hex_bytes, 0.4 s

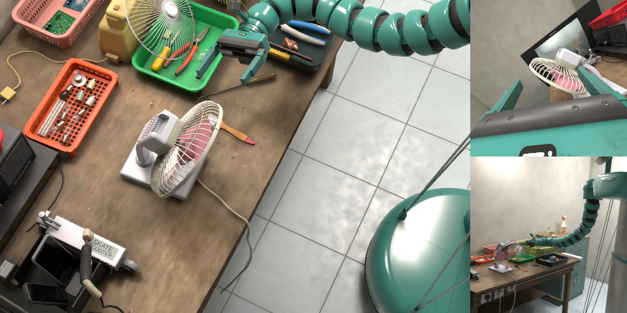R -51 1323 872, -48 -7 -87, -83 36 43, 110. Camera 1567, -2 89 45, 100 2 0

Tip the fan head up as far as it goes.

6358B07D7800800800000
